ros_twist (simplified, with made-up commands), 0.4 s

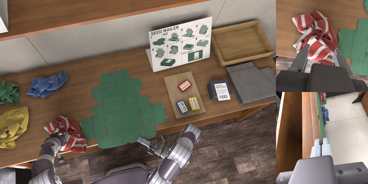R 318 -154 0, 65 76 0, 0 1 100, 6. L 413 273 162, 47 -1 -89, -2 -100 1, 60. Base. Camera 95 -93 1390, 36 -9 -93, -24 -97 0

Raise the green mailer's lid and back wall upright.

right_twist: {linear: {x: 0.000, y: 0.000, z: 0.000}, angular: {x: 0.00, y: 0.00, z: 0.00}}
right_gripper: {position: 0.000}
left_twist: {linear: {x: 0.007, y: -0.002, z: -0.044}, angular: {x: 0.00, y: -0.07, z: 0.00}}
left_gripper: {position: 0.062}
cmd_vel: {linear: {x: 0.000, y: 0.000}, angular: {z: 0.000}}
